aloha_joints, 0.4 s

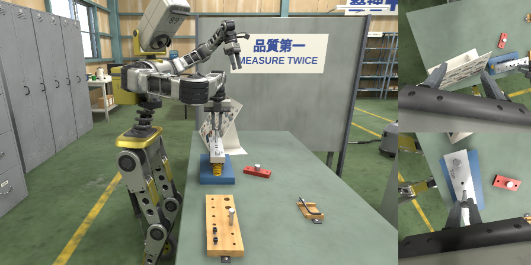R joints 85 33 -87 119 -93 92 -13, 350 -79 202, 0 1 -100, 99 16 0, 17. L joints 118 60 -81 107 -75 103 34, 415 254 439, 28 -9 -96, -29 -96 1, 74. Torso joints 465. Base. Camera 463 -1130 509, -17 94 -30, 98 18 0
[2.061, 1.040, -1.406, 1.864, -1.302, 1.796, 0.594, 0.67, 1.489, 0.570, -1.514, 2.078, -1.627, 1.610, -0.230, 0.15, 0.465, 0.000, 0.000, 0.000]

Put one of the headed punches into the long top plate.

[2.061, 1.040, -1.406, 1.864, -1.302, 1.796, 0.594, 0.67, 1.470, 0.577, -1.530, 2.078, -1.654, 1.595, -0.237, 0.00, 0.465, 0.000, 0.000, 0.000]
